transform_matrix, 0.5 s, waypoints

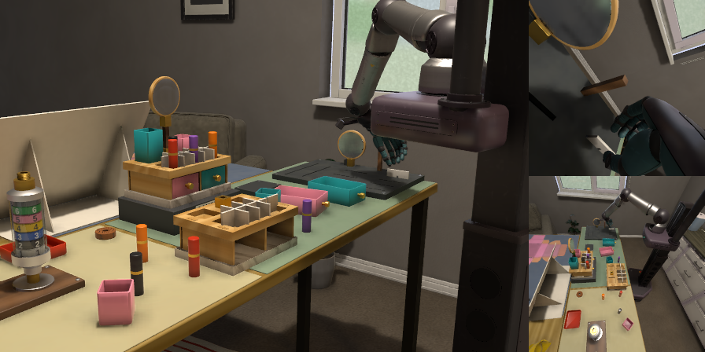R 515 -427 51, -41 -9 -91, 22 -98 0, 28, tips 15 25 124, 21 69 125, 4 68 125, -13 69 121, -27 71 109. Base. Camera -599 1088 452, 73 -64 -24, -65 -76 1
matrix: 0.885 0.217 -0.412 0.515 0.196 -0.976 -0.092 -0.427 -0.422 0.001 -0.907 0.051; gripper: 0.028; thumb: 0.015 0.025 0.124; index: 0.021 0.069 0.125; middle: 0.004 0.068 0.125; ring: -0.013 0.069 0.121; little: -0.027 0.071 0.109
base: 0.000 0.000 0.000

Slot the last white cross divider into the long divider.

matrix: 0.883 0.225 -0.412 0.515 0.204 -0.974 -0.095 -0.426 -0.423 0.000 -0.906 0.022; gripper: 0.012; thumb: 0.015 0.033 0.124; index: 0.021 0.060 0.125; middle: 0.004 0.058 0.125; ring: -0.013 0.061 0.121; little: -0.027 0.061 0.109
